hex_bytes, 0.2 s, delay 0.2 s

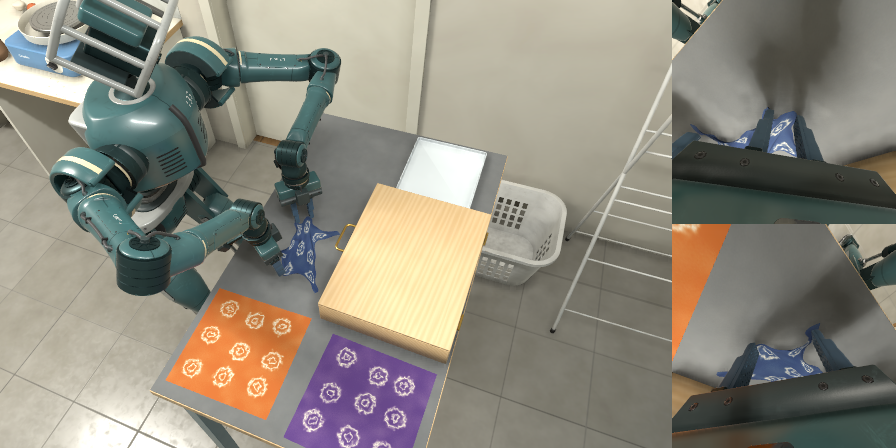R -211 1067 712, 12 99 8, -53 0 85, 75. L -138 1069 853, 5 99 -12, 93 0 36, 29. Base. Camera 1091, -4 79 61, 100 5 0

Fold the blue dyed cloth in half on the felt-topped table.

7C08118167E07D47A55827D47D68118097C2833C22800800800
